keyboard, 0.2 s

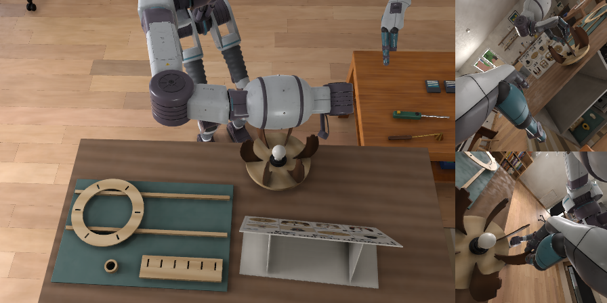R 160 1192 839, 8 94 33, -91 -6 40, 0, tips 21 47 152, 33 67 155, 9 67 154. L 494 1159 1066, 9 93 -36, 30 32 90, 83, tips 21 14 152, 22 -125 154, 8 -54 93. Base. Camera 1394, -4 86 51, 100 4 0

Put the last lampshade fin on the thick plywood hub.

R> a1 f3 w1
